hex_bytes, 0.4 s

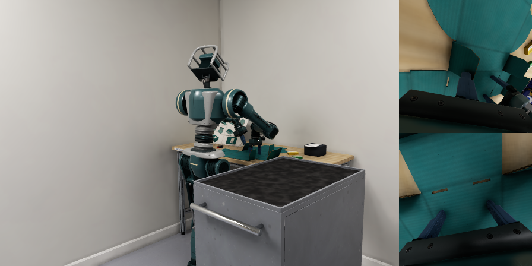R 404 519 2356, 0 100 0, -71 0 -71, 96. L 349 466 2549, 31 90 -32, 63 -44 -64, 0. Base. Camera 533, 0 14 99, 100 3 0

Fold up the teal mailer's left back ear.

80080080080080080020580486F9E0761808805FF9800800800
